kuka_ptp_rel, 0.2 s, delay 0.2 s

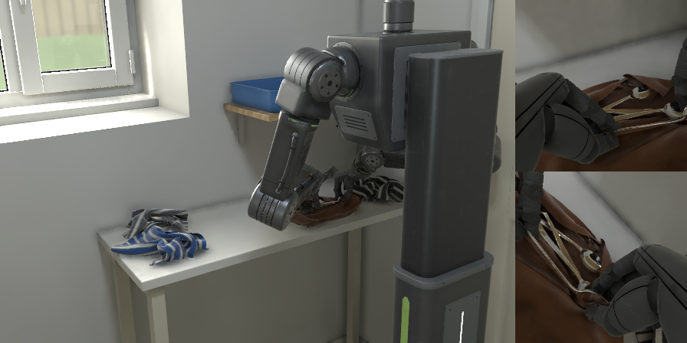R joints -2 35 -32 113 2 -58 42, 430 -179 831, 7 2 -100, 99 7 7, 0, tips 14 35 103, 20 48 105, 5 47 105, -9 36 47, -18 35 43. L joints 13 14 -56 95 -7 -43 76, 438 -77 833, 7 -55 -83, -100 0 -9, 0, tips 14 -33 104, 23 -41 105, 4 -42 104, -11 -38 102, -23 -40 91. Torso joints 823. Base. Camera -828 902 1420, 82 -50 -29, -53 -85 -3

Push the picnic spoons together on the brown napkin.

R: PTP_REL {A1 0.22, A2 -0.32, A3 -0.02, A4 0.00, A5 -0.09, A6 -1.00, A7 0.09}
R: GRIP(19.5)
R: SET_thumb({thumb_x -0.9, thumb_y -16.8, thumb_z 2.4})
R: SET_index({index_x 1.9, index_y 12.7, index_z 1.0})
R: SET_middle({middle_x 1.0, middle_y 12.8, middle_z 1.0})
R: SET_ring({ring_x 0.0, ring_y -3.0, ring_z 4.2})
R: SET_little({little_x 1.0, little_y -2.2, little_z 4.2})
L: GRIP(0.2)
L: SET_thumb({thumb_x 1.0, thumb_y -0.9, thumb_z -0.9})
